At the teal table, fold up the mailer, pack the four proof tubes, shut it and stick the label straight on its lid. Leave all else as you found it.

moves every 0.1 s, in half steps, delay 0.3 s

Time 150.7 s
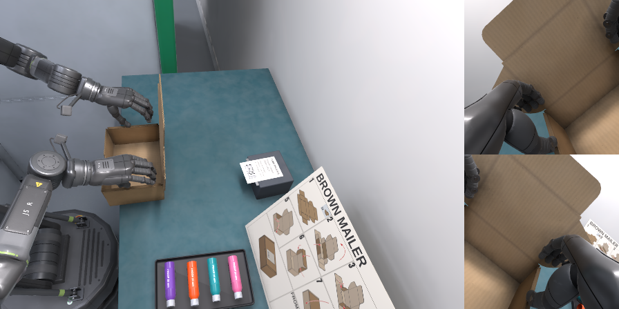C552 R455677359540590516584457532058t515511624i521584625m504584625r487585622l472587609e415634264 L444677411542591501409542498059t515489624i521416625m504416625r488415622l472413609e346668461

Rt501486501 Lt502512501
Rt502485502 Lt502513501
Rt502484502 Lt502514501
Rt502483501 Lt502515501
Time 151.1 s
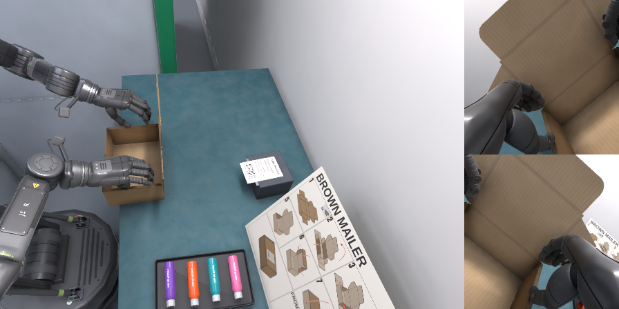C552 R453678359539591516585458533051t514518623i521584625m504584625r487585622l472587609e415635265 L443678411542591501409542499053t514483623i521416625m504416625r488415622l472413609e346668461

Rt502482500 Lt502516501e472526470
Rt503481500 Lt502517501e458544444
Rt503481500 L506530501t502517501e452552427
Rt503481500 Lt502518500e453550421
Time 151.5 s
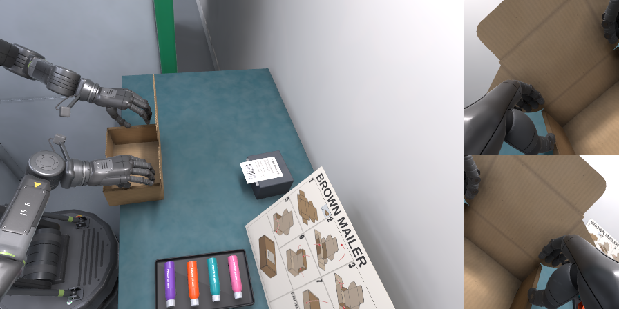C552 R454677359539591516585458533054t514515624i521584625m504584625r487585622l472587609e415635265 L443678411542591501409542499054t514485624i521416625m504416625r488415622l472413609e346668461

Rt503480499 Lt502518499e454546415
Rt503479499 Lt503519499e457538422
Rt503478499 Lt503520499
Lt503520499
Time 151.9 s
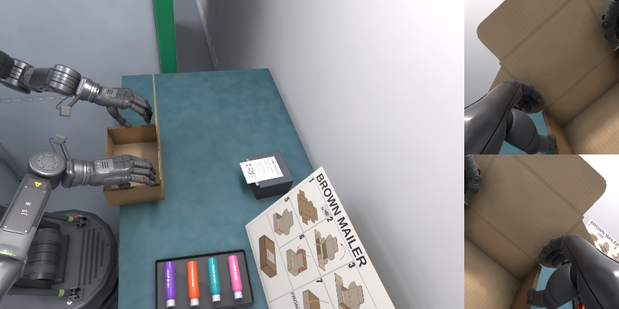C552 R454677359539591516585458533055t515514624i521584625m504584625r487585622l472587609e415635265 L444677411542591501409542499056t514486625i521416625m504416625r488415622l472413609e342676449

Rt503478499 Lt503521498
Lt503521498
Rt503477498 Lt503522498
R503534496 L504530503
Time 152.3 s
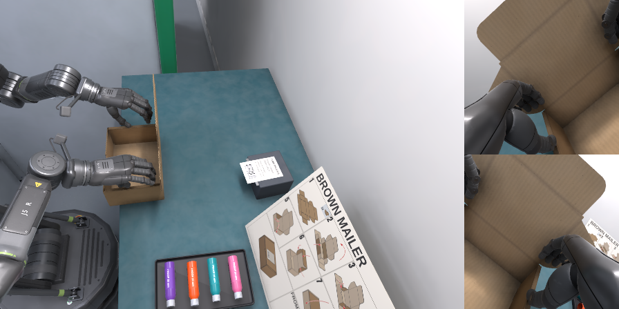C552 R454677359539591516585458532056t515513625i521584625m504584625r487585622l472587609e415635265 L444677411542591501409542499056t514487625i521416625m504416625r488415622l472413609e339680440

R502508498498498500500 L502506502
R500476500496494501500e506480493 L501476506500502502500t503521498
R494466509493482505500t502478497e510462490 L493464513499508504500t503519498
R486472518488466510500t499496499 L485466525499516506500t500503499
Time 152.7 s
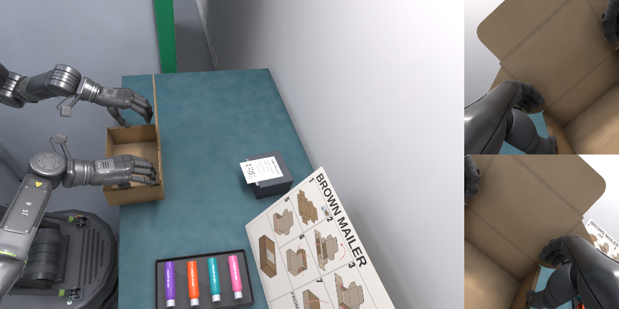C552 R454677359539591516585458533057t516512625i521584625m504584625r487585622l472587609e415634265 L444677411542591501409542498057t515488624i521416625m504416625r488415622l472413609e339680440

R478490526485456515500t497513501 L475478532498520510500t498487502
R478498528482452517500t497517502 L475484534498522512500t497485502e498474559
R480502528482452519500t498514501 L477488534497522514500t498488501
R482502529482452519500 L479488532497522514500t499494500
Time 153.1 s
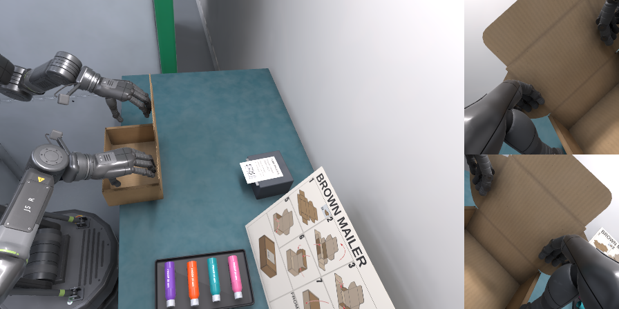C552 R453673361530594515580466549077t517492623i521584625m504584625r487585622l472587609e417628263 L442672414538593498407538505075t518506623i521416625m504416625r488415622l472413609e341677445

R480502528484450519500t500503500e527440528 L479488532497522514500
R480504528484450519500e528442534 L477488534497522514500
R482508527484456517500e526452540 L478490536499520514500
R483518523485462515500 L482488539500520512500
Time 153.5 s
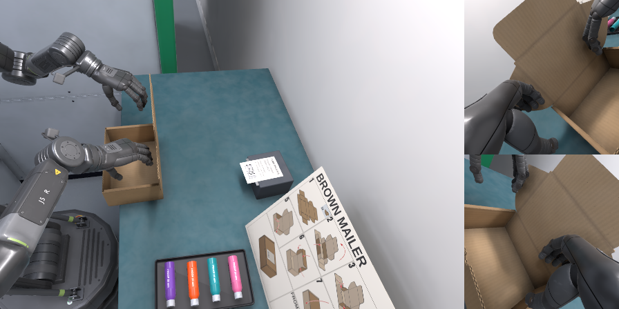C552 R448674367514599510562484577061t515508624i521584625m504584625r487585622l472587609e421619265 L437670420528596491406529519061t515492624i521416625m504416625r488415622l472413609e341672457

R489542514490476510500 L487490544500520510500
R494566507 L493490552500520508500
R498580502 L499488555501518506500
R498582500 L499488555501518506500
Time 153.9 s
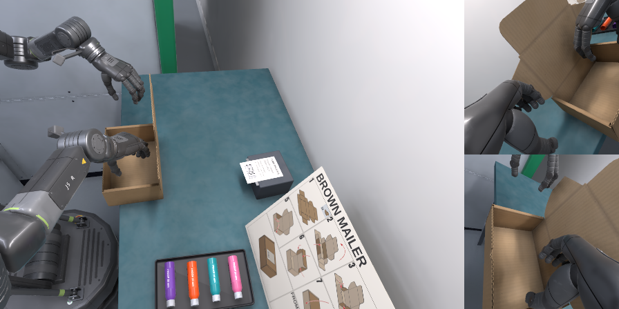C552 R444677372501600501537499593060t515509624i521584625m504584625r487585622l472587609e426609273 L433668428518598487408521532060t515491624i521416625m504416625r488415622l472413609e340664468

R498584502e498546518 L498488557501518506500
R500580502 L496488556501518506500
R500554500 L498490538501512504500
R498522500 L499494516
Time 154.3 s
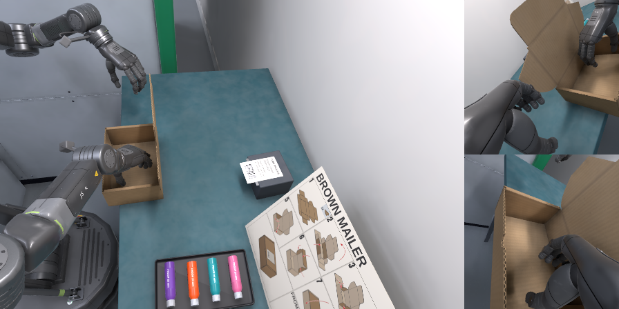C552 R444693373500600500536500593060t515509624i521584625m504584625r487585622l472587609e427617277 L432666439511598486412516545060t515491624i521416625m504416625r488415622l472413609e339657475

R497518493t500502500i500502500
Rt500503500
Rm500502501
Ri501502501
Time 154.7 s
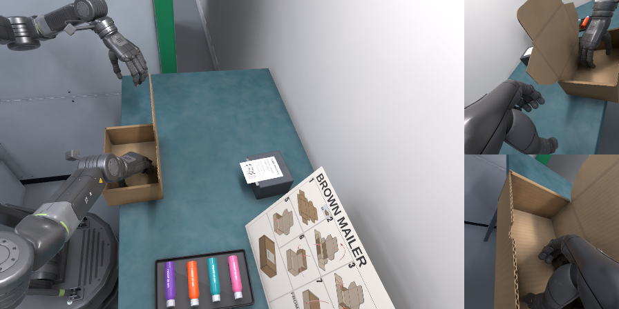C552 R445700374500600500536499593061t515507624i520583625m504583625r487585622l472587609e427622279 L432665446508599486415514551060t515491624i521416625m504416625r488415622l472413609e340653478

hold
Rt500504500 L503500496
Ri501503500m500502501
hold
Rt500504501i501503500
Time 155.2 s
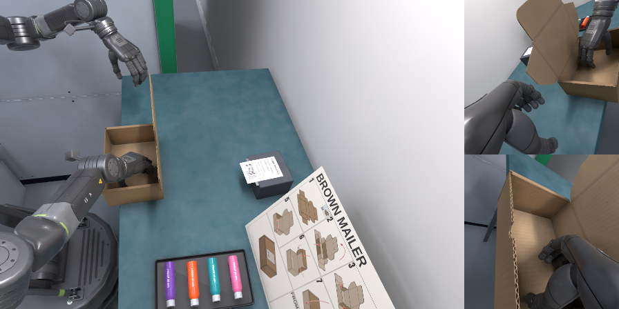C552 R445700374501600501536499593061t515508624i521583626m504584625r487585622l472587609e427622279 L432665446508599486415514551060t515491624i521416625m504416625r488415622l472413609e340653478

Rt500505501i501503500m500502501
hold
L520500502
L562500509
Rt501505500 L598498512
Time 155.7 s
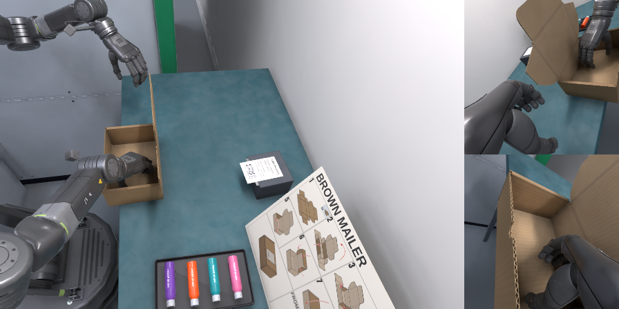C552 R445700374501600501536499593061t515508624i521584625m504584625r487585622l472587609e427622279 L432665446508599486415514551060t515491624i521416625m504416625r488415622l472413609e341653478

Ri500501500 L609498508
Rt501506500 L596500491
Ri499501500 L565500460
Rm500503501 L527500438500500498500
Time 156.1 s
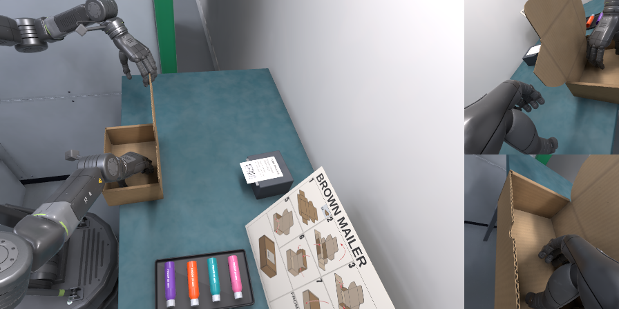C552 R445700374501600500536500593061t515508625i522585625m504584625r487585622l472587609e427622279 L442665447508599486415514551060t515491624i521416625m504416625r488415622l472413609e350653476

L486500440
Ri499500500 L455500452499502496500
Rt500507500 L430502463495504493500e437530507
R497518495 L421504465494504491500
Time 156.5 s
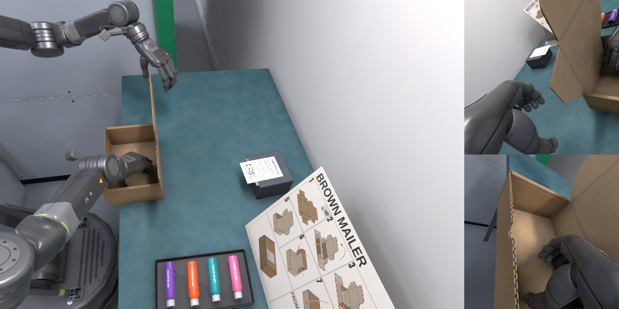C552 R445700374500600500536500593061t515508625i522585625m504584625r487585622l472587609e427622279 L456665443507599486415514551060t515491624i521416625m504416625r488415622l472413609e364652470

Ri500499500 L426506454490500488500
L444508437489490483500
L464512419490472480500
Rt501508499i500499500 L486510409490456478500i502499500e455574421
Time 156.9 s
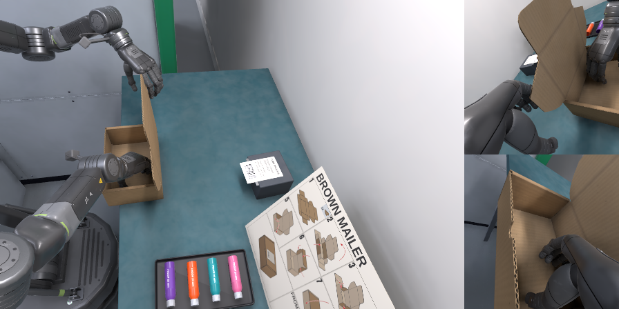C552 R445700374500600500536500593061t515508625i521586625m504584625r487585622l472587609e427622279 L444665433512598483417519552060t515491624i520416625m504416625r488415622l472413609e353657471

Rm500504501 L507508409490448478500e477584385
Rm500504502 L524508415492444478500i503497500e494584354
Rt501507500i500498501 L536508426497442483500e509568340
L543506440501440486500e525544360
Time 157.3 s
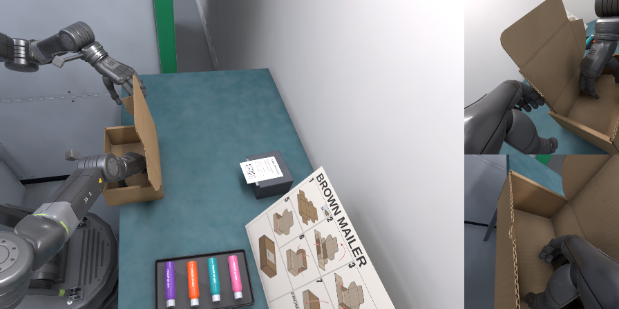C552 R444700374501600500536500593062t515508624i521585625m504584625r487585622l472587609e427622279 L436667421525595480414531539059t515491624i520418625m504416625r488415622l472413609e340668464

Ri500497500 L552504447502440488500i501497500e541520392
L556506456502440488500e557504420
L559504463502444488500i500497500e569494435
Rt501505501 L553502472504454491500e567488453
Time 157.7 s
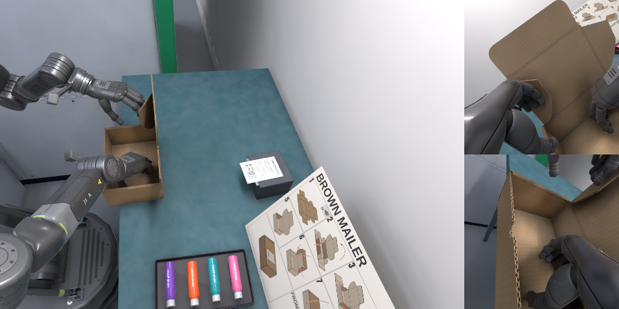C552 R444700374501600501536499593060t515510624i521586626m504585625r487585622l472587609e426622279 L441668406544589490411545502060t515491624i522417625m504416625r488415622l472413609e340681435

Rt501504501i500501500m501502501 L540498486503472495500e553486482
L525498499i500497500e533488507
Rt499500501m501500501 L517500506e523490519
Rt499499500m501499500 L501498504500506502500e513492533
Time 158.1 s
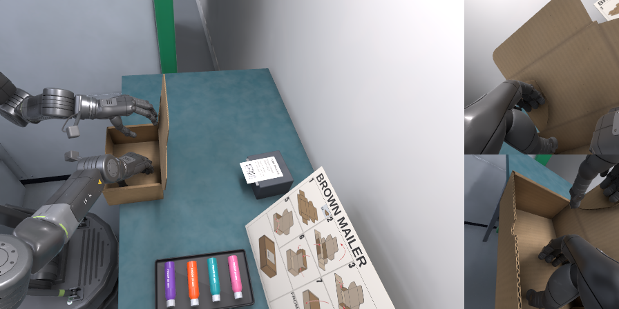C552 R445700374501600501536499593056t516513624i521583625m503587626r487585622l472587609e426622279 L453669398551585513422552466060t515491624i522416625m504416625r488415622l472413609e352681421

Rt498498500 L468492497498518508500i500495500e503490564
Rm501498500 L435488490497530514500e489488582
Rt498497500 L420486490496536518500e480488578
L418488491497538522500i500498500
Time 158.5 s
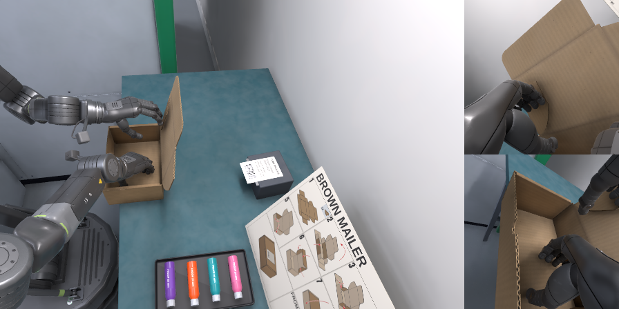C552 R445700374501600501536499593057t516514625i521584625m504587626r487585622l472587609e427622279 L456669397551584515424553463059t515491624i521417625m504416625r488415622l472413609e357679424

Rt498497500i500501500m501498501 L422490490499540524500i499500500
Rt498497500 L434490492501534523500i500503500
Rt498496500 L462494496501520515500i500503500
Rt498496500 L488498498501508506500
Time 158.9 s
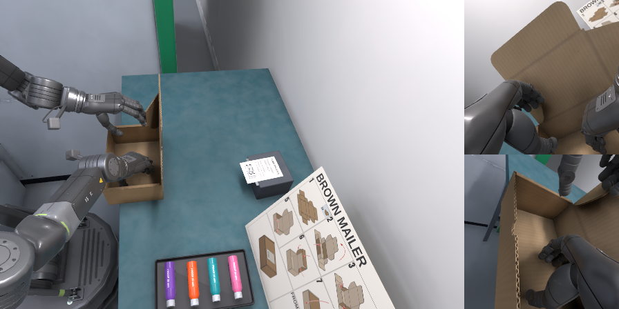C552 R445700374501600500536499593057t516512624i521583625m504585625r487585622l472587609e427622280 L444667396546589504414546477062t515491624i521413625m504416625r488415622l472413609e354677438

Rt498496500
Rt498495500
L500498500
R496510491498494502500 L500498500500502502500
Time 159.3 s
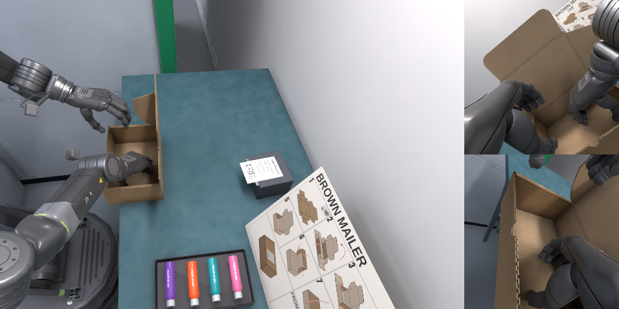C552 R445700374501600501536499593058t516511624i521584625m504584625r487585622l472587609e427622280 L432666394535594497406535495060t515491624i521415625m504416625r488415622l472413609e352676443

R498476491498476502500 L504502499502514509500
R502438492498460502500t498495500 L509506498505524515500
R509400496500452500500t500501500m500499500 L509508498508532518500
R508392493502452500500t501503500m499500499 L509508498508534518500
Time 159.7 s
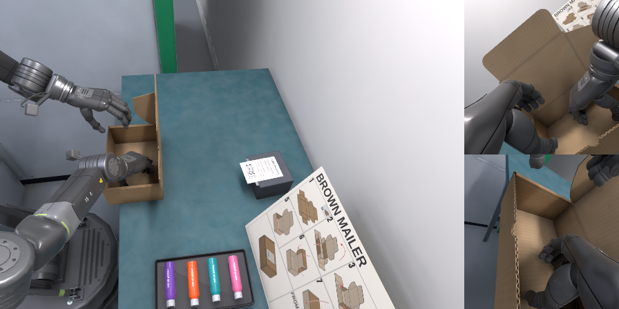C552 R445700374501600500535499594060t515510624i521584625m504585625r487585622l472587609e427622280 L432665394534594497406534495060t515491624i521415625m504416625r488415622l472413609e353676444

R503400476504468503500 L508514500509540518500
R499416455505492503500 L511518498508546518500
R498436430507518504500m500501500 L511522498508550518500
R499452414509538504500e452466406 L513524497507554516500
